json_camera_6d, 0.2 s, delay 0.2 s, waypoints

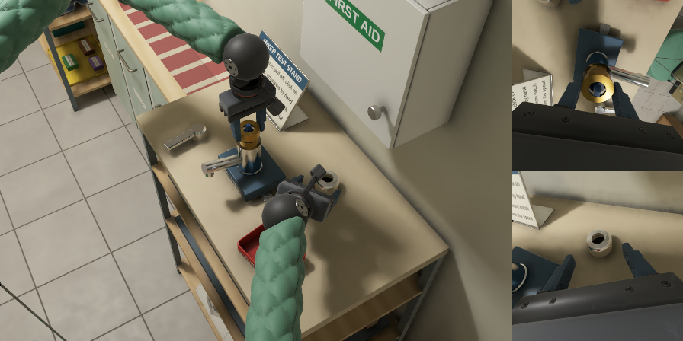R 137 39 1269, 40 -24 89, 88 37 -30, 79. L -16 -89 1245, 1 61 79, -86 40 -30, 48. Base. Camera 1090, -1 -61 -79
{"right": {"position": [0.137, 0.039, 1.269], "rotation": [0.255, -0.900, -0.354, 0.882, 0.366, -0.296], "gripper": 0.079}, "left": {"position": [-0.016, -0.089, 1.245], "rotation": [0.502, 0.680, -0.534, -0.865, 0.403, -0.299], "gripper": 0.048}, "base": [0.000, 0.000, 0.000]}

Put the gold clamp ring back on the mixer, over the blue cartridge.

{"right": {"position": [0.137, 0.038, 1.268], "rotation": [0.256, -0.901, -0.349, 0.879, 0.367, -0.305], "gripper": 0.079}, "left": {"position": [-0.017, -0.078, 1.259], "rotation": [0.319, 0.745, -0.586, -0.948, 0.263, -0.182], "gripper": 0.038}, "base": [0.000, 0.000, 0.001]}
